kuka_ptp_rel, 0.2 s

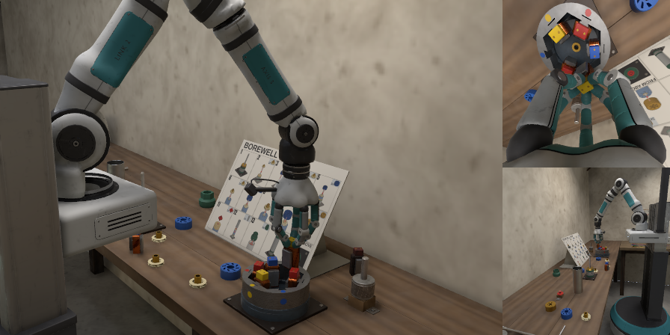R joints 29 25 120 0 35 -23, 448 -220 154, -1 0 -100, 99 -11 -1, 16, tips 0 -17 146, 16 -5 146, 9 12 145, -9 12 145, -17 -5 146. Torso joints 724. Base. Camera -412 -896 638, 70 66 -28, 69 -72 2

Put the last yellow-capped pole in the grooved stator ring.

PTP_REL {A1 0.14, A2 0.46, A3 0.53, A4 0.43, A5 -1.63, A6 0.01}
GRIP(0.8)
